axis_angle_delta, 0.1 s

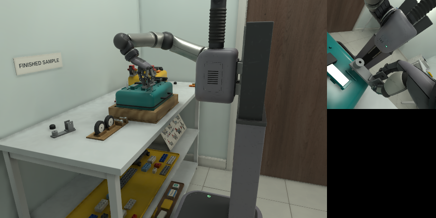R 339 66 940, -1 -5 -100, -100 1 1, 21, tips 13 23 104, 20 56 105, 5 56 105, -9 37 47. Base. Camera -92 1019 1153, 33 -89 -31, -94 -34 -1

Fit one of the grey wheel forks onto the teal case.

position: 0.2 -0.1 0.0; gripper: 0.6; thumb: 0.3 1.7 -0.5; index: -0.1 -0.9 -0.2; middle: 0.0 -0.9 -0.4; ring: 0.0 0.0 0.0
base: 0.0 0.0 0.0
